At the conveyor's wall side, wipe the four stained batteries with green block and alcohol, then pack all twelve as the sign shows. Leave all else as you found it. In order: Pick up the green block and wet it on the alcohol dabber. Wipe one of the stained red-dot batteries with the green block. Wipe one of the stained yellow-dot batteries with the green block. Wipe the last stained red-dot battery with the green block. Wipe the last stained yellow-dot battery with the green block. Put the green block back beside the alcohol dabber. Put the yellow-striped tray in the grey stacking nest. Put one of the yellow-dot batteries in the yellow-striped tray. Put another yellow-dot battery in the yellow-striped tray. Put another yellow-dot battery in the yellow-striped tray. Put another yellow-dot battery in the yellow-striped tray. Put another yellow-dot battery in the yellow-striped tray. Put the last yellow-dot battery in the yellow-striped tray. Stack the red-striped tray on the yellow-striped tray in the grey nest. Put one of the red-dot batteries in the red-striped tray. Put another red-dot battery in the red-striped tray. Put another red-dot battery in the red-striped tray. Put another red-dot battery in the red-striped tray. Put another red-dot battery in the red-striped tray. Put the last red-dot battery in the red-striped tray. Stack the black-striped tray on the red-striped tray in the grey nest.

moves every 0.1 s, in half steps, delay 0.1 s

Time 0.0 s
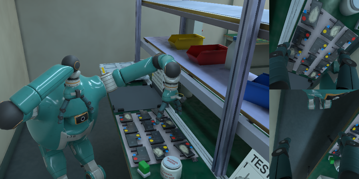C524 R439634469500600501575500566126t500425646i512574647m488574647e400600409 L543644485499600499424499435126t500575645i512426647m488426647e539598559

hold
R500496500e510508499 L500496500
R499486501e527518500 L500484500e506504497
R499472501499500499500e537516502 L500468500499500499500e509502498
R500460500e538504506 L500458500e507490496
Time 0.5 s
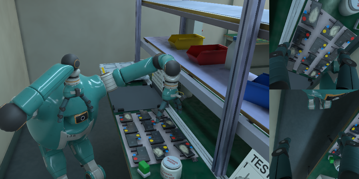C524 R439631469500600501575500566126t500425646i512574647m488574647e403601409 L543641485499600499424499435126t500575645i512426647m488426647e539598559

R501448501e528486510 L499446501e503476495
R499442501e511464512 L499440501e500470494
R499450501497500500500e497454508 L499446501499500499500e497466497
R499456501e491454508 L500454500e496466498
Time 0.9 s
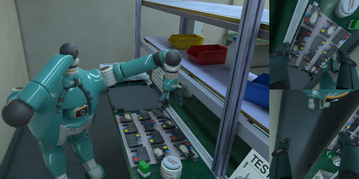C524 R438620469501600500575499566126t500425646i512574647m488574647e408598410 L543629485500600498424499435126t500575645i512426647m488426647e540594558

R500464500e490462507 L500464500e496470498
R500466500e488466505 L500466500e496472498
R500468500e488468505 L500466500e497472500
R499460501e485460508 L499460501e494464500
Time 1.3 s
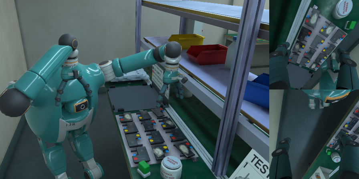C524 R438612469501600499575500566126t500425646i512574647m488574647e406590412 L543621485501600498424499435126t500575645i512426647m488426647e539587558

R499456501e482454510 L500454503e490456501
R499460501e481458512 L499458501e490460501
R500462500e478460512 L500462500e487462501
R500460500e475458514 L501462499e486462499
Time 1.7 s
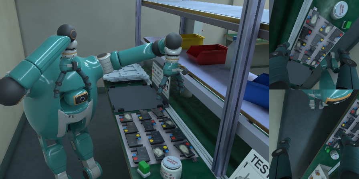C524 R438603470501600499575500566126t500425646i512574647m488574647e402581414 L542611485500600498424499435126t500575645i512426647m488426647e537579558

R501468499e474466516 L501472499e483470496
R503478497501500501500e468470518 L501484499e480472496
R504492496e475484511 L503498497501500501500e486488494
R503504495501500501500 L503512497503500503500
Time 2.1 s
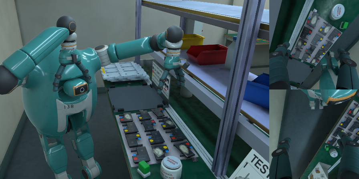C524 R438596469500600500575500566126t500425646i512574647m488574647e397572417 L543605485500600498424499435126t500575645i512426647m488426647e534572557

R502508496503500503500 L502516496
hold
L499488501
R497496503
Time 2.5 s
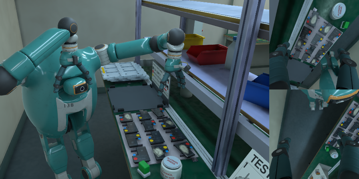C524 R439597469499600501575500566126t500425646i512574647m488574647e396573418 L543608484499600499424499435126t500575645i512426647m488426647e533572556

B499498502
B495492507
B490485515
B486477522
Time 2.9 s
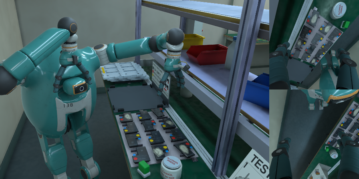C524 R438597469499600501574500567126t500425646i512574647m488574647e395573417 L542608486499600499425498434126t500575645i512426647m488426647e532572557

B483471527
B481468530
B481468530
B483471528
